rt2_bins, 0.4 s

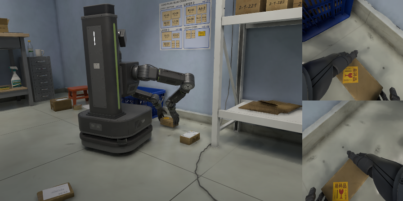R 471 -234 88, 45 64 -63, 14 -74 -65, 24, tips 58 73 73, 27 107 93, 5 113 99, -17 107 95, -38 91 82. L 485 -186 87, 8 -77 -63, -48 -58 66, 25, tips 57 -74 72, 27 -108 92, 5 -115 98, -18 -109 93, -38 -93 80. Base. Camera -1256 -965 673, 86 46 -22, 47 -88 -3

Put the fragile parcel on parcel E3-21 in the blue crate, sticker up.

0 127 128 190 128 128 128 191 128 128 128 128 128 128 128 127 128 129 128 128 128 128 128 128 128 189 128 128 128 189 128 128 128 127 130 130 128 129 129 129 129 129 129 130 129 128 128 128
